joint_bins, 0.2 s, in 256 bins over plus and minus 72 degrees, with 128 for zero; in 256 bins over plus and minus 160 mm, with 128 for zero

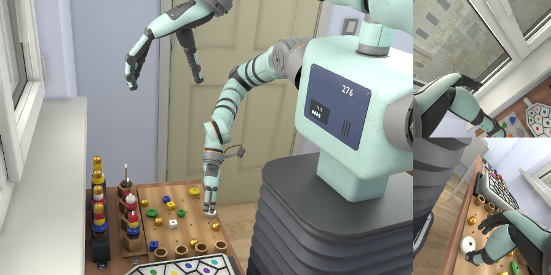R joints -2 65 -40 131 57 -47 6, 250 -206 54, 0 0 -100, 52 85 0, 47, tips 12 10 105, 20 69 105, 5 69 105. L joints 124 57 -83 100 122 -98 100, 482 83 530, 0 0 -100, -100 0 0, 81, tips 13 10 103, 18 -89 104, 3 -90 105. Torso joints 312. Base. Camera 637 590 705, -36 -82 -45, -93 37 8

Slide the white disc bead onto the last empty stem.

128 126 126 124 127 130 125 122 128 131 128 128 126 128 128 127 128 128 128 128 128 128 128 128 255 128 128 128 128 128 128 128 128 128 128 128 128 128
